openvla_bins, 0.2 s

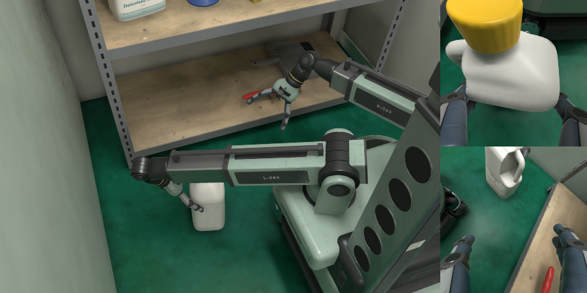R 167 -117 1533, -51 66 54, -75 -66 10, 126, tips 0 -75 146, 12 74 147, -12 74 147. L -81 157 1467, 63 37 68, 20 77 -61, 105, tips 0 63 146, 12 -60 150, -12 -58 147. Camera 1424, -1 -62 -78

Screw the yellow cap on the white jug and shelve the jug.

110 144 133 103 134 153 255 128 128 128 128 128 128 128 128 128 134 108 144 130 114 107 182 128 129 128 128 128 128 128 128 128
